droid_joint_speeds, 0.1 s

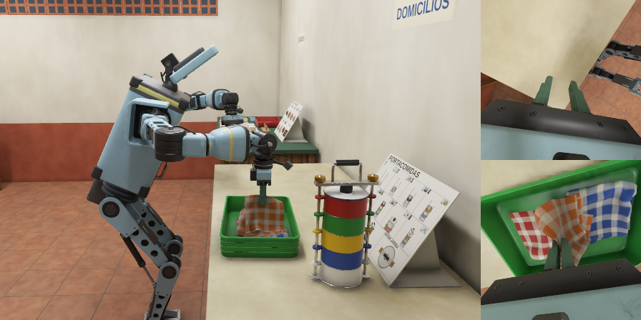R joints 107 79 -84 97 88 -88 24, 456 -505 111, 0 0 -100, -11 -99 0, 4. L joints 116 67 -81 127 98 -82 -14, 413 242 185, 7 -25 -96, -96 -27 -1, 33. Torso joints 411. Base. Camera 264 -1730 580, 9 96 -25, 100 -9 0

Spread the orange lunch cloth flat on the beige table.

[0.02, 0.00, 0.02, 0.00, 0.01, -0.04, 0.00, 0.94, 0.00, 0.00, 0.00, 0.00, 0.00, 0.00, 0.00, 0.70, 0.000, 0.000, 0.000, 0.00]
